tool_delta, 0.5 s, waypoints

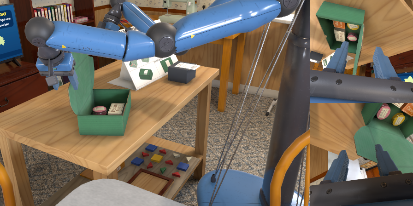R -234 356 1294, -36 85 -38, 59 -11 -80, 55. L -280 357 909, 4 85 53, -100 2 4, 51. Base. Camera 1343, 0 42 91, 100 1 0

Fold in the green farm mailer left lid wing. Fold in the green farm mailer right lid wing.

R477479498461496424491 L500500499499500500494 B500500500
